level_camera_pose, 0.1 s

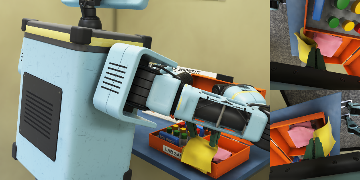R 300 516 1082, -4 97 23, -75 12 -65, 4. L 239 514 1155, 27 95 -15, 75 -11 66, 2. Base. Camera 636, 1 28 96, 100 -2 0
R575629520496597523425512435004 L560629539527595485575489566002 B500500500

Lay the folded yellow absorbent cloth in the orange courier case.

R579630523496598521425511435003 L563630542526595485575490566003
